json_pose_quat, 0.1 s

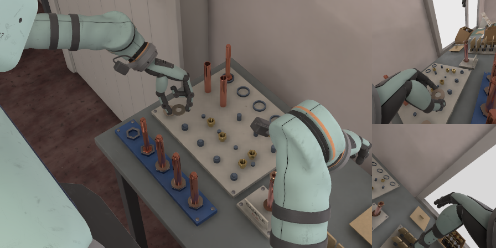R 449 -130 269, 0 0 -100, 100 0 0, 81, tips 13 -10 103, 18 89 104, 3 90 105. L 436 257 76, -20 -45 -87, -88 48 -5, 14, tips 13 -20 104, 13 -57 105, 5 -37 58. Base. Camera 2 -404 998, 35 52 -78, 80 -61 -4
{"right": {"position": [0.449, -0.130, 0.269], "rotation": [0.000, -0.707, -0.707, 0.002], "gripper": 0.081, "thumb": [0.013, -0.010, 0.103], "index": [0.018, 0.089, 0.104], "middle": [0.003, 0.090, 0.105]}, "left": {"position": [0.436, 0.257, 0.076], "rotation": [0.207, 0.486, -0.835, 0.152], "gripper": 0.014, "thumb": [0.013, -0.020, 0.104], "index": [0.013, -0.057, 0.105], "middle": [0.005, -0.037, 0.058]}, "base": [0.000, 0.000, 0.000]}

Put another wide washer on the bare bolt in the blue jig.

{"right": {"rotation": [0.000, -0.707, -0.707, 0.001]}, "left": {"position": [0.404, 0.258, 0.115], "rotation": [0.209, 0.480, -0.839, 0.150], "gripper": 0.000, "thumb": [0.014, -0.025, 0.104], "index": [0.013, -0.053, 0.105], "middle": [0.005, -0.037, 0.057]}}
